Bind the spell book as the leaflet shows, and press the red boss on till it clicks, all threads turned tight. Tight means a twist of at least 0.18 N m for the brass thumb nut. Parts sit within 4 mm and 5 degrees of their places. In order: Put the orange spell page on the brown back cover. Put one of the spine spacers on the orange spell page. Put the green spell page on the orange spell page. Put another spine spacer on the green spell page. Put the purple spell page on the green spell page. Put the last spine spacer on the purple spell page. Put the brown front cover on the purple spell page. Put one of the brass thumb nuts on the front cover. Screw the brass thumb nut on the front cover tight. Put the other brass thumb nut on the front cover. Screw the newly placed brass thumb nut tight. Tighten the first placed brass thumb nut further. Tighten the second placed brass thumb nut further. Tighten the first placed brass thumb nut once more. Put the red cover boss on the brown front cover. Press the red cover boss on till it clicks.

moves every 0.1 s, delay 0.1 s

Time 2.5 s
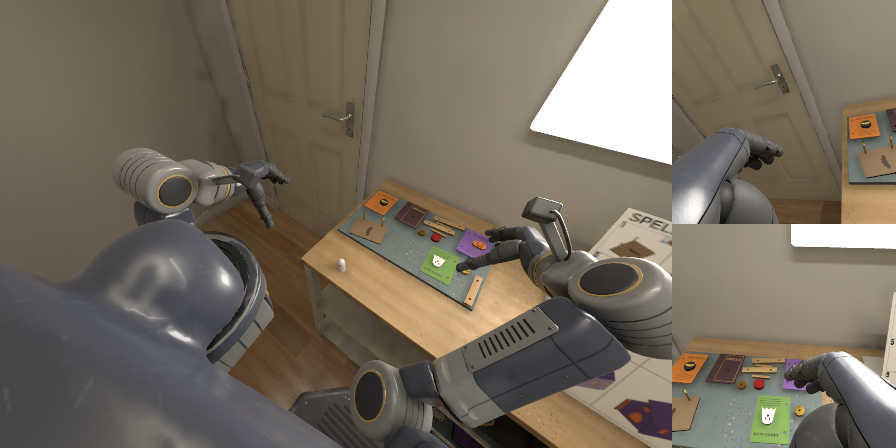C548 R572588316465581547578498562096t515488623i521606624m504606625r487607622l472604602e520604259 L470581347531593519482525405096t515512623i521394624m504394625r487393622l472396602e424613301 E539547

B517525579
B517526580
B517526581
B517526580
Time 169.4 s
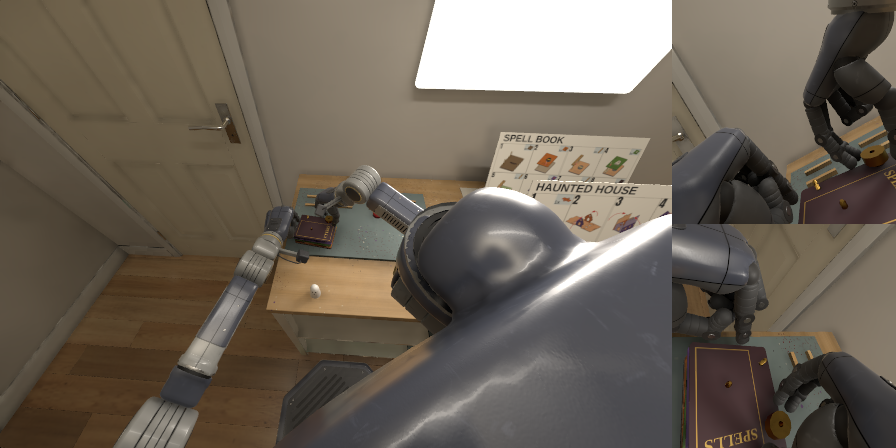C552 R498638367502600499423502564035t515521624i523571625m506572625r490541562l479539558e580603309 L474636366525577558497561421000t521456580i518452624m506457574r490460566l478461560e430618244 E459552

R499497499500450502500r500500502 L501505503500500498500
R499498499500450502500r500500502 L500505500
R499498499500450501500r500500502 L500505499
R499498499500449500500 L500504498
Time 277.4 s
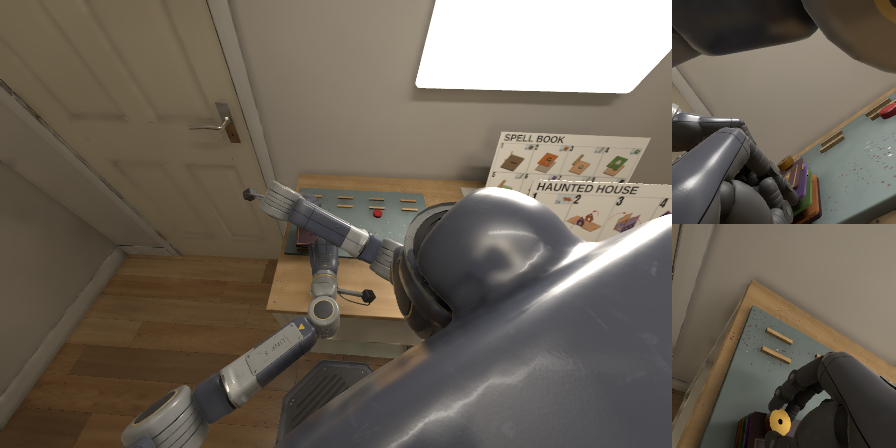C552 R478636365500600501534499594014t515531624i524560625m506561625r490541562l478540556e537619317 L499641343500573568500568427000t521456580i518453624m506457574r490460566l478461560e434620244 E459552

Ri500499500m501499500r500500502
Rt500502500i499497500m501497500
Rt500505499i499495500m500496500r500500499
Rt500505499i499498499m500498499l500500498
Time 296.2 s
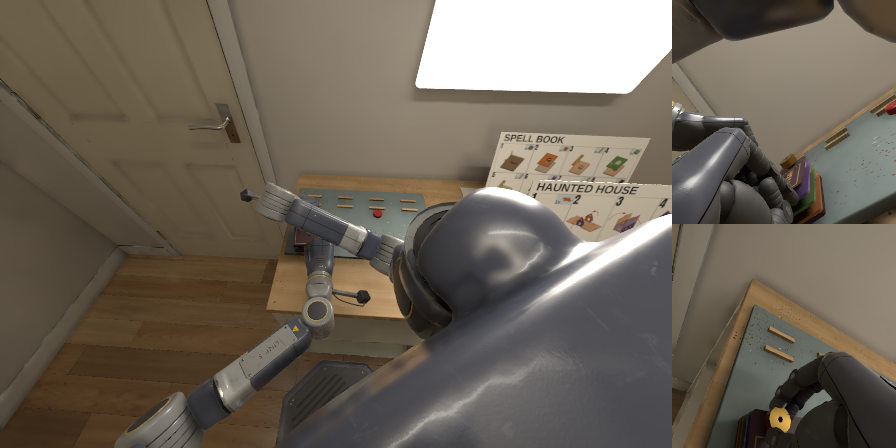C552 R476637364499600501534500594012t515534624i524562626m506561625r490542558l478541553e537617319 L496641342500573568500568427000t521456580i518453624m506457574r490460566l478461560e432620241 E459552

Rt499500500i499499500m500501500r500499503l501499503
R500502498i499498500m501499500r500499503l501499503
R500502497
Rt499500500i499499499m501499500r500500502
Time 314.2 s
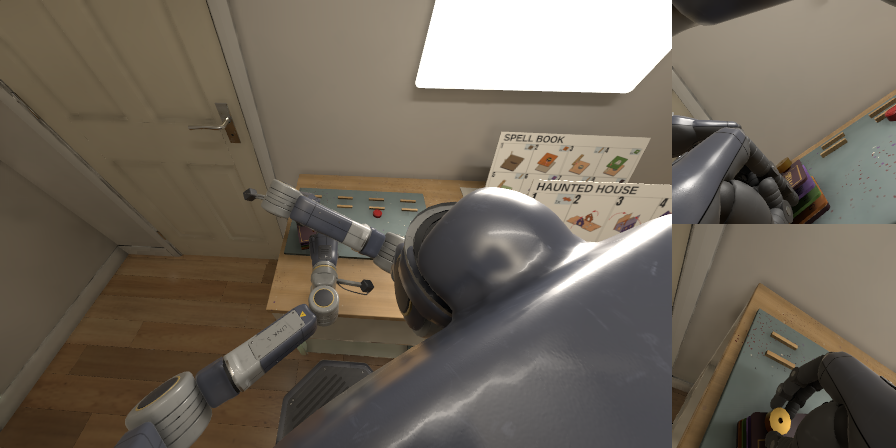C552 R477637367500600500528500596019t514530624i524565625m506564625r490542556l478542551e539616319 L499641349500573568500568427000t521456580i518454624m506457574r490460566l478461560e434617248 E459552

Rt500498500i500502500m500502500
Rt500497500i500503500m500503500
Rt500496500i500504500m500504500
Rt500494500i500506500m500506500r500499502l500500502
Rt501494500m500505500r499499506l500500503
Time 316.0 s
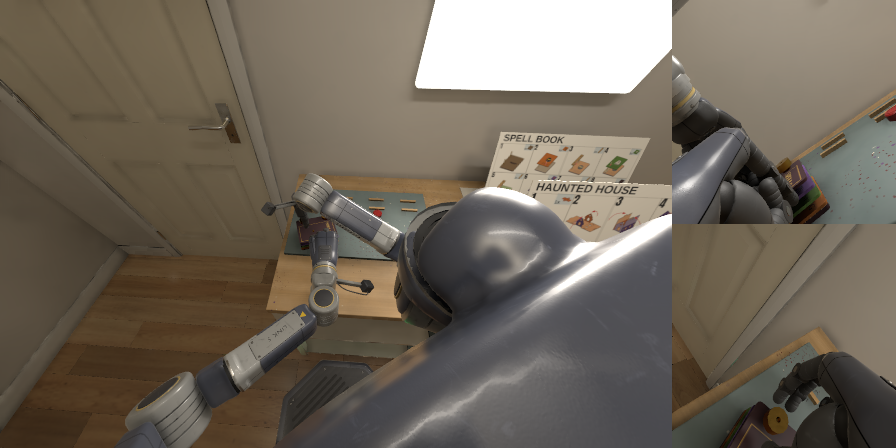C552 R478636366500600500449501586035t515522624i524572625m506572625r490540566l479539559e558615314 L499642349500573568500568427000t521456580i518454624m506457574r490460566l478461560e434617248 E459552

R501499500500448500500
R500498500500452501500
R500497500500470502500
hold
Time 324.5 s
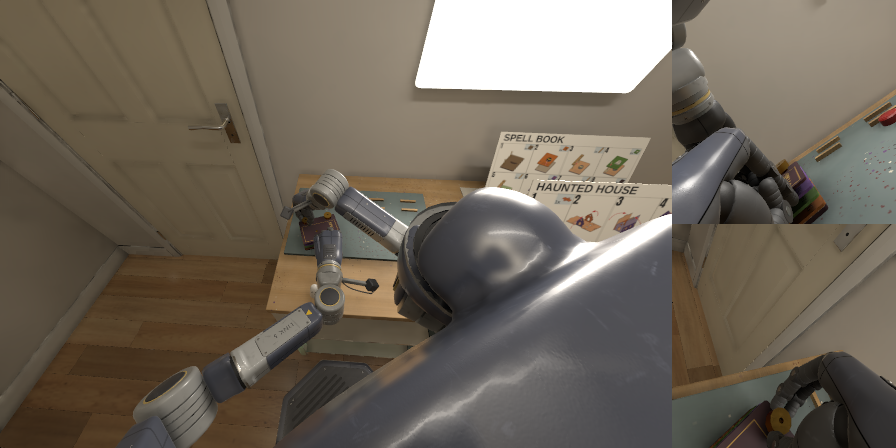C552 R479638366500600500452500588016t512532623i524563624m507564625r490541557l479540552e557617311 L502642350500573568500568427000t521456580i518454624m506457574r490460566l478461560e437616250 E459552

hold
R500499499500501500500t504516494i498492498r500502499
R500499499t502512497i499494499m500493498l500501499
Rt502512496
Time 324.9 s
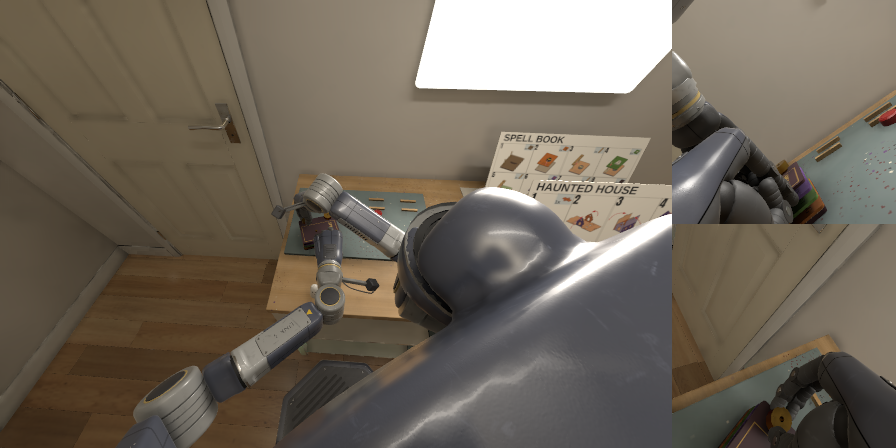C552 R479637366499600500456500590011t514536623i524562624m506562624r490542556l479541551e556618311 L502642350500573568500568427000t521456580i518454624m506457574r490460566l478461560e437616250 E459552

R500499499500511499500t502514495i499493498
R499500498500530499500t501511496i499494498m500494497e479502509
R499500498500533500500t501509498m500494498
R499499498500518500500
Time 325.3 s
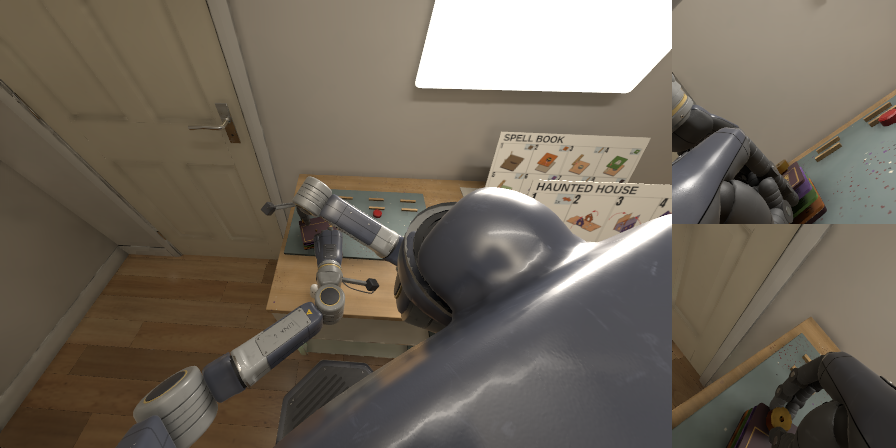C552 R479637366500600500487500599010t512536623i524561624m506562625r490543556l478542551e550618314 L502641350500573568500568427000t521456580i518454624m506457574r490460566l478461560e437616250 E459552

Rt504510498i498495499m500492498
R501500499t503511497i498495499m500491497
Rt503509497m500492497
Rt502506498i498496499m500494497
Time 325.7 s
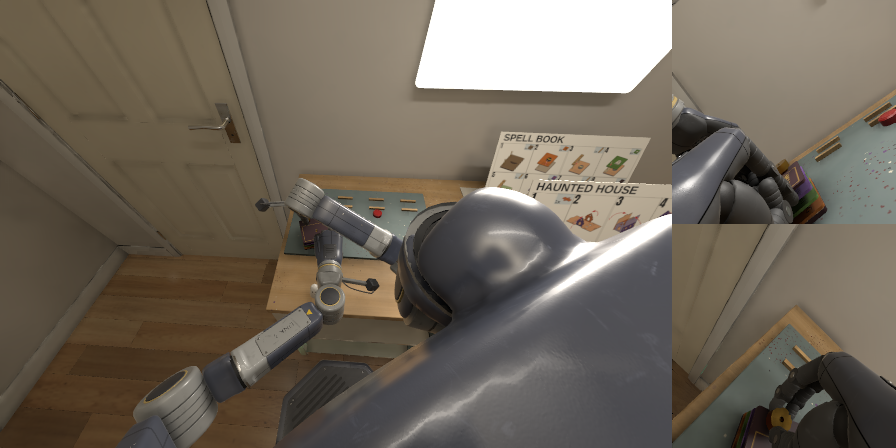C552 R479637366500600500491500600009t513537623i525560624m506561625r490543556l478542551e549618314 L502641350500573568500568427000t521456580i518454624m506457574r490460566l478461560e437616250 E459552

Rt502503499i498498500m500495498
Rt502502500i499499500m501496499l500500501
Rt502501500i499499500m501497499r500500502l501499502
Rt502500500i499499500m501497499r500499503l501499503
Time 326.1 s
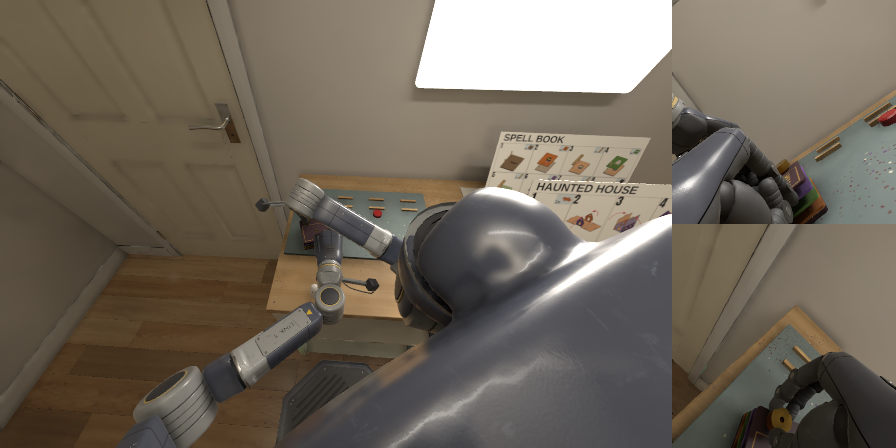C552 R479637366500600500491500600012t513535624i525561625m506562626r490543556l477541552e549618314 L502641350500573568500568427000t521456580i518454624m506457574r490460566l478461560e437616250 E459552

R500500498500502500500t503500500i499500500m501497499r500499504
R499501498500517500500r500499503l501499503
R499501499500534500500t502501500r500499503e472496513
R498500498500529500500r500499503l501499503
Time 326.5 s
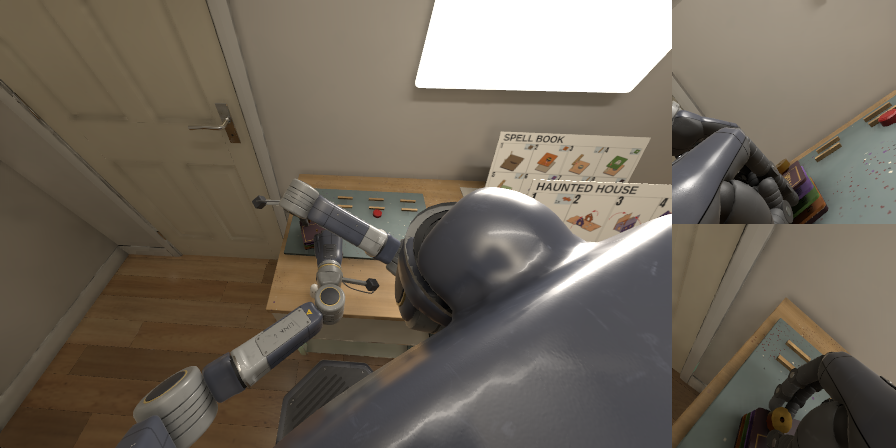C552 R479637366500600500516500599015t515532624i525562625m506564626r490541561l478540555e543618317 L502641350500573568500568427000t521456580i518454624m506457574r490460566l478461560e437616250 E459552

R499500498500513499500t501502500
Rt500504499i499498499
Rm499496499r499500500l501500500
R501500498500500500500r499500499
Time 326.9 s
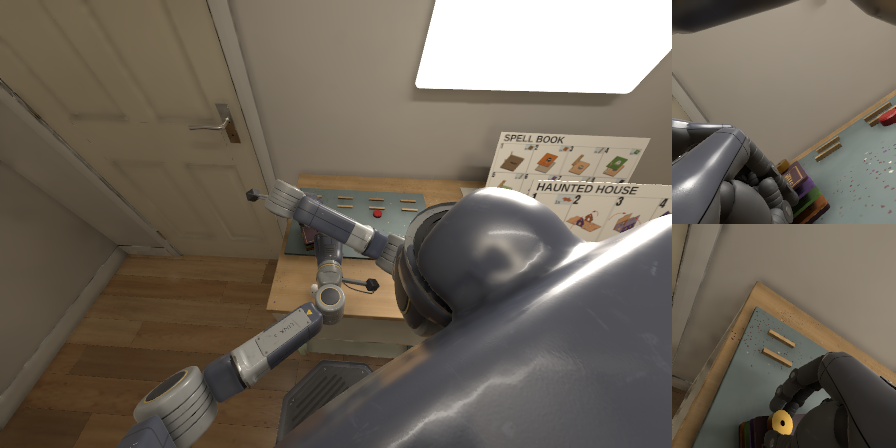C552 R479637366500600500528500596015t515532625i524562625m507564626r490540563l479539557e540617319 L502642350500573568500568427000t521456580i518454624m506457574r490460566l478461560e437616250 E459552

Rt500505499i500498500m499495499l500501499
Rt500508498i499497500m500494498r500501498l500501498
Rt501509497i499496499r500500497
Rt501508498i499497499l501501498
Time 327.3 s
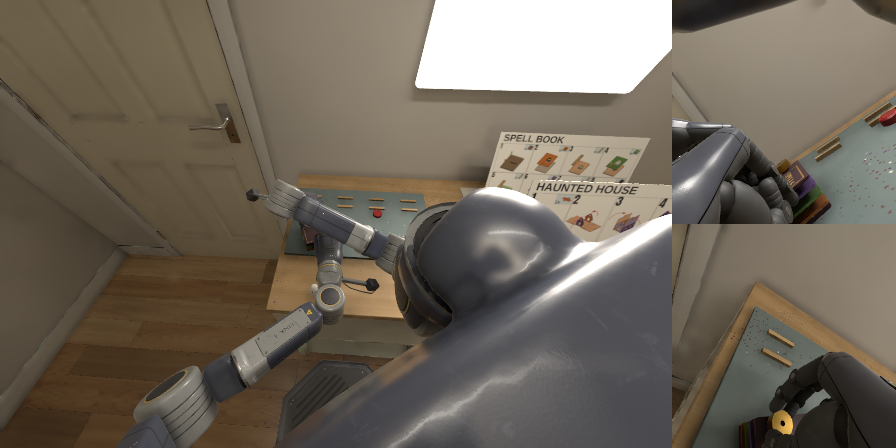C552 R479637366500600500528500596013t515533624i524560625m507563626r490541561l478540555e540617319 L502642350500573568500568427000t521456580i518454624m506457574r490460566l478461560e437616250 E459552

Rt501505499i500499500r500501497l501501498
Ri500499500
Rt500505499
Rt500504499i500499499
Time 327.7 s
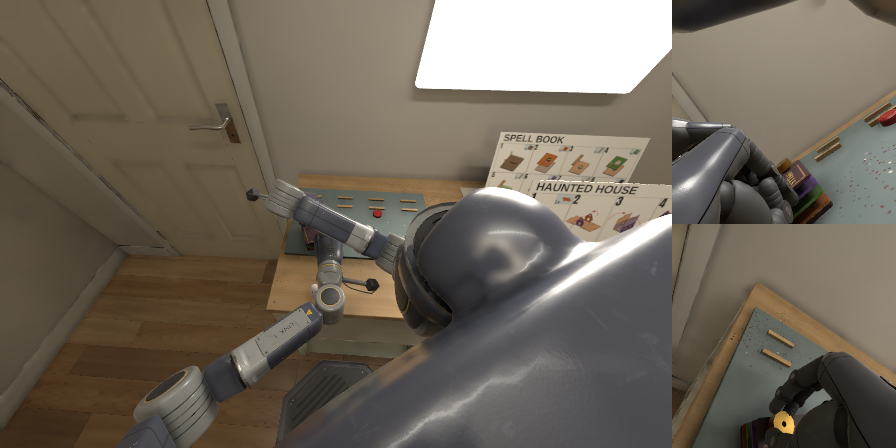C552 R479637366500600500528500596013t516534624i524560625m507563626r490542558l478541554e540617319 L502642350500573568500568427000t521456580i518454624m506457574r490460566l478461560e437616250 E459552

Rt499503499m500495499r500500501l501499500
Rt499502500i500501500m500496499r500500502l501499501
Rl501499502
Rt499503499i499500500m499495498
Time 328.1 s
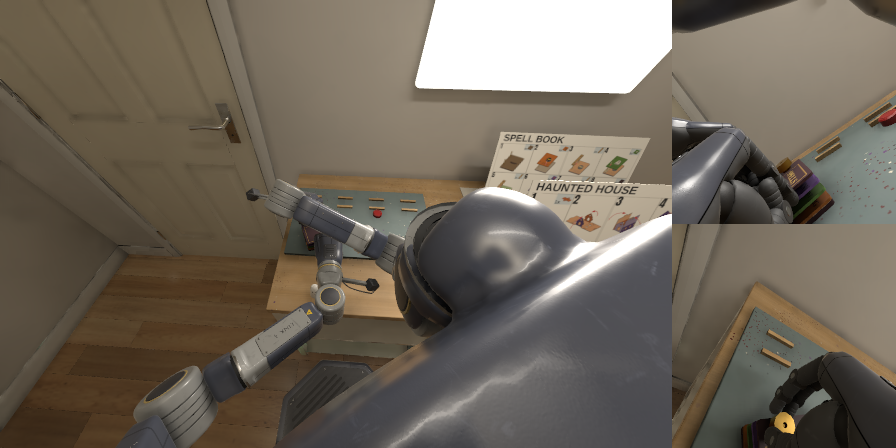C552 R479637366500600500528500596013t517534624i524561625m507563626r490542560l479540555e540617319 L502642350500573568500568427000t521456580i518454624m506457574r490460566l478461560e437616250 E459552

Rt499503499i500499500m499496499
Rt498502499r500500501
Rr500499501
hold
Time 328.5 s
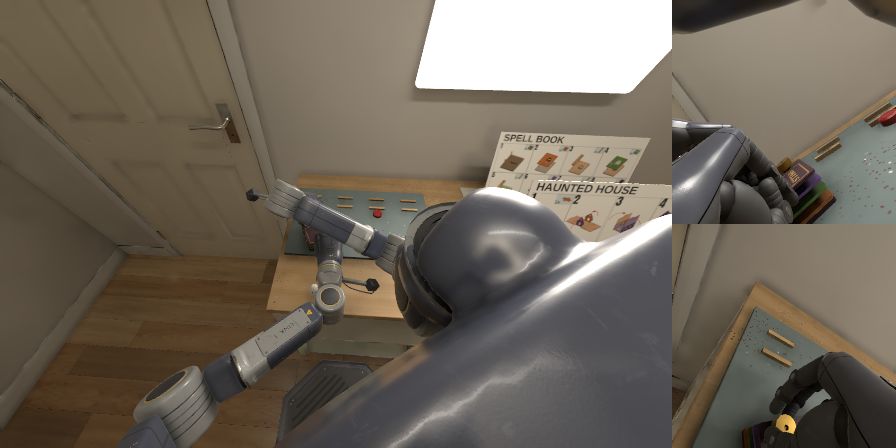C552 R479637366500600500528500596012t517534624i524560625m506563626r490541561l479540556e540617319 L502642350500573568500568427000t521456580i518454624m506457574r490460566l478461560e437616250 E459552

Ri500501500m500497499
Rt499501500r500500501l500500501
hold
Rt499502499
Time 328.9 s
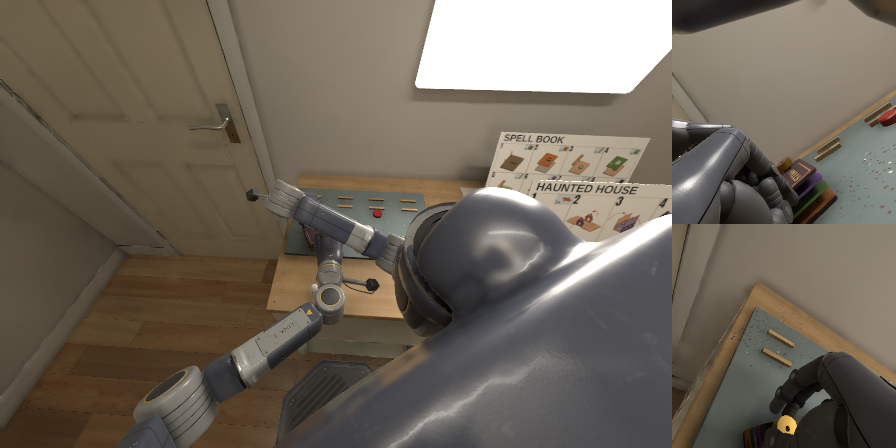C552 R479637366500600500528500596013t516533624i524561625m506563625r490541562l478540556e540617319 L502642350500573568500568427000t521456580i518454624m506457574r490460566l478461560e437616250 E459552

Rt499503499i500499500
hold
Rt499504499m500496499r499500499l501500499
Rt500505499i500499500r499501498l501500498
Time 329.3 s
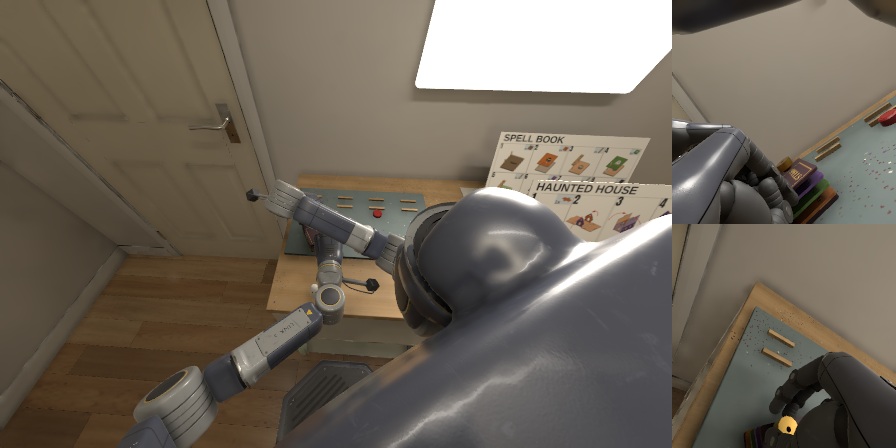C552 R479637366500600500528500596012t516534624i524560625m506562625r490541562l478540556e540617319 L502642350500573568500568427000t521456580i518454624m506457574r490460566l478461560e437616250 E459552

Rr500500497
Rt499503499r500501498l500501498
Rt499501500m500497499
Rt498499500i500501500m500498499l501500500
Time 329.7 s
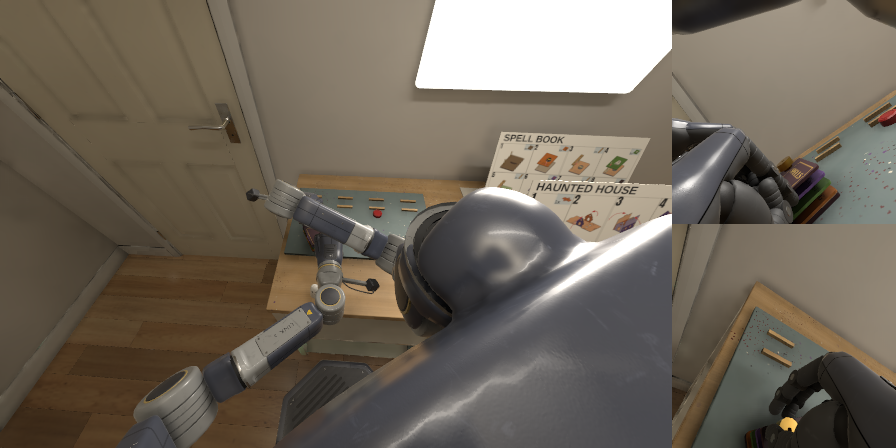C552 R479637366500600500528500596008t517537623i524559625m507561625r490542560l478541554e540617319 L502642350500573568500568427000t521456580i518454624m506457574r490460566l478461560e437616250 E459552

Rt498498501r500500501l501499501
Rm499499500r500499502l501499502
Rt499498500i500501500m499500500r500499502
Rt499495500i500504500m500503500r500499503l501500502
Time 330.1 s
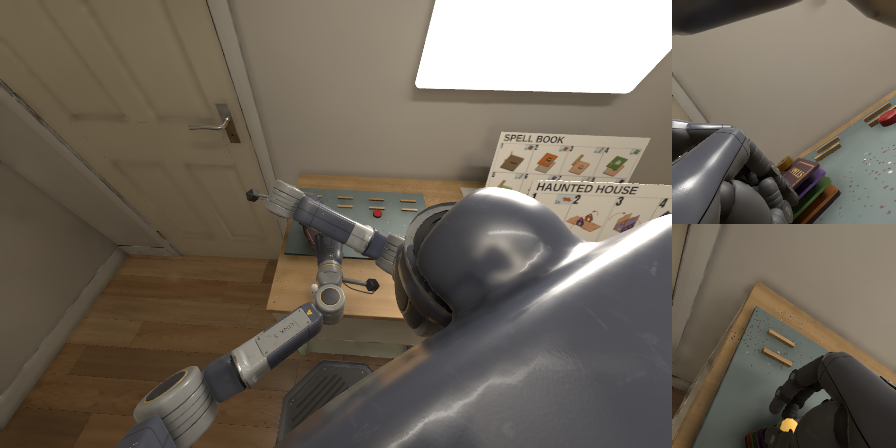C552 R479637366500600500528500596011t516534624i524560625m506562625r490541561l478540556e540617318 L502642350500573568500568427000t521456580i518454624m506457574r490460566l478461560e437616250 E459552

Rt499490500i500509500m500508500r500500504l501499503
R500499499t499488500i500511500m500510500r500500504l501499503
hold
Rt500495500l500500501
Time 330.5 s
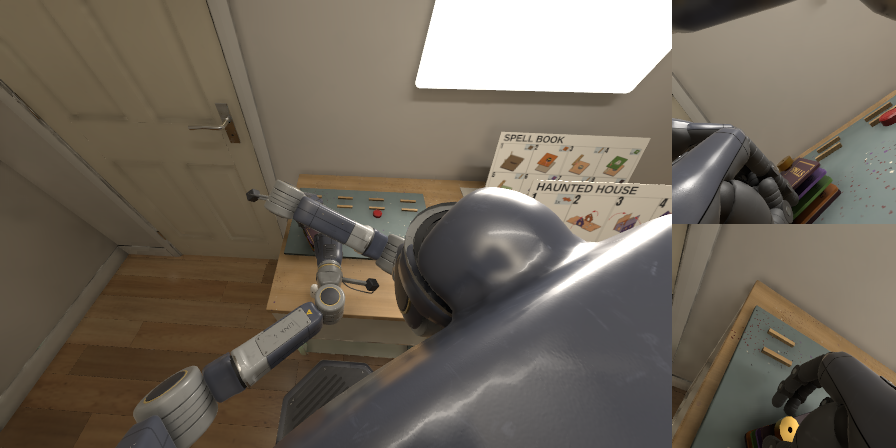C552 R479637366500600500528500596033t515523624i524571625m506571625r490540566l479539559e540617318 L502642350500573568500568427000t521456580i518454624m506457574r490460566l478461560e437616250 E459552

hold
hold
hold
R500497499
R501496498
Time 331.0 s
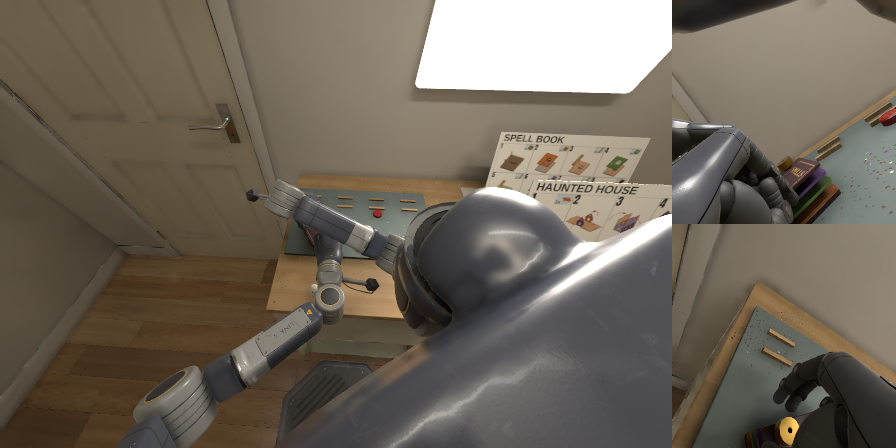C552 R479637366500600500528500596036t515521624i524572625m506572625r490540566l479539559e540617319 L502642350500573568500568427000t521456580i518454624m506457574r490460566l478461560e437616250 E459552

R502496497
R504497497
R507498496
R508498495
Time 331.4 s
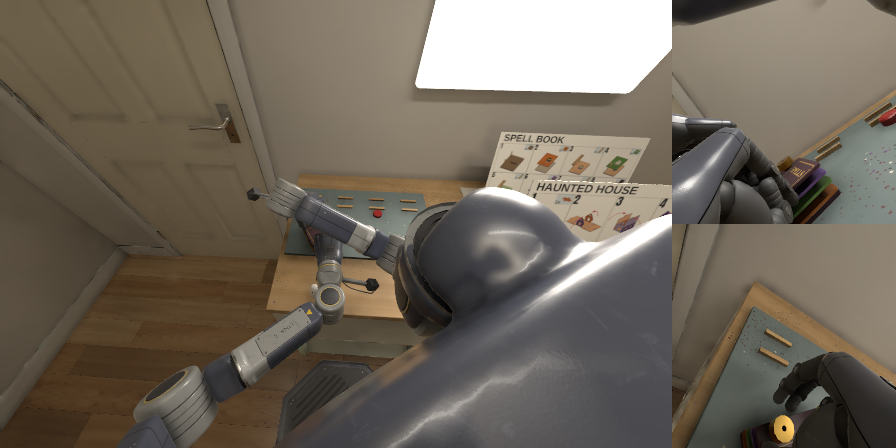C552 R481636365500600500528500596036t515521624i524572625m506572625r490540566l479539559e541617318 L502642350500573568500568427000t521456580i518454624m506457574r490460566l478461560e437616250 E459552

R506498496
R504499498500494500500 L500499498
R501500499500475500500e522503490 L501498497
R500500499500459500500 L501495497500499500500
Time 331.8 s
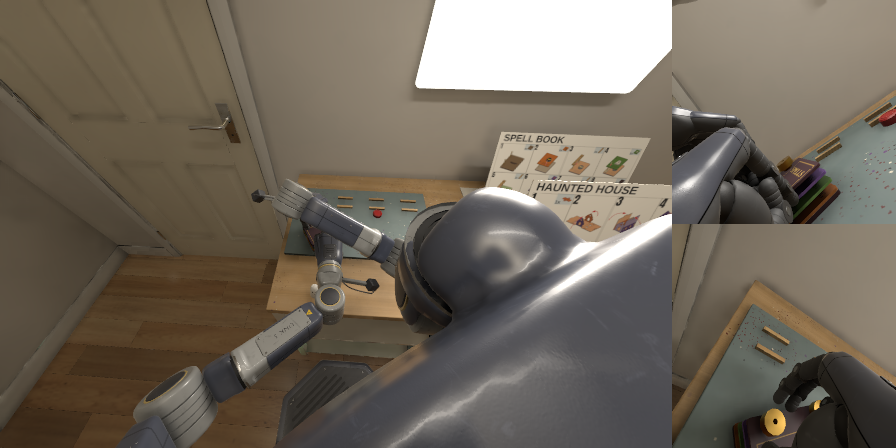C552 R483636364500600499511500599036t515521624i524572625m506572625r490540566l479539559e547618315 L502641349500573568500568427000t521456580i518454624m506457574r490460566l478461560e437616250 E459552

R501499498500452500500e536499485 L501491497500495498500
R500499498500451501500 L500488497500490497500
R500499499500451501500e532488498 L498487499499487496500
R500499499500451501500 L495489502498485495500
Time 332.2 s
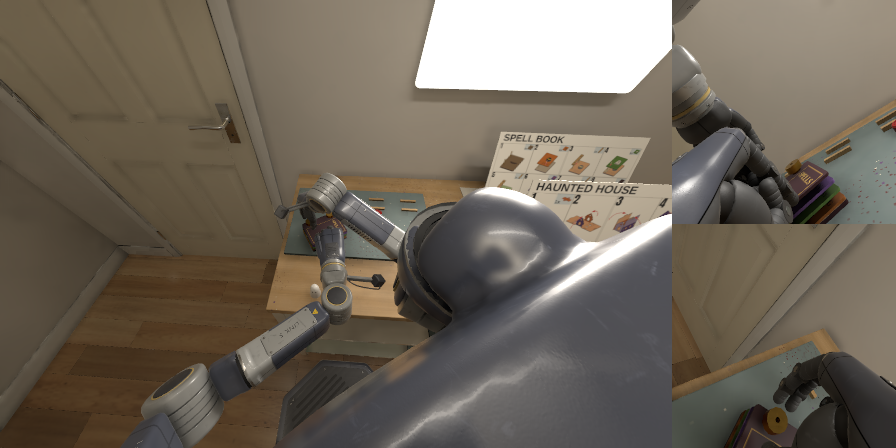C552 R483636364501600499442501582036t515521624i524572625m506572625r490540566l479539559e561616310 L502637349494574567512567427000t521456580i518454624m506457574r490460566l478461560e441616252 E459552

R500499499500451501500 L492492506499484495500
R500499500500451501500 L492494508499484496500
R500498500500451501500 L492498508499484495500
R499498499500451501500 L492502507499485495500
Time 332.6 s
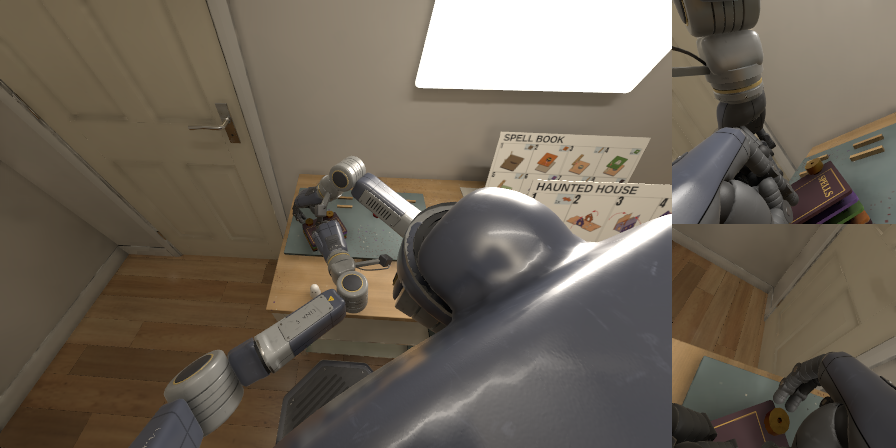C552 R483636364501600500402501521036t515521624i524572625m506572625r490540566l479539559e568607318 L498635352484576563534564431000t521456580i518454624m506457574r490460566l478461560e449613257 E459552

R499498499500451500500 L494504506499487496500
R500499499500451500500 L497505504499490497500
R500499499500451501500e475475533 L499505501
R499498498500451501500 L499505499
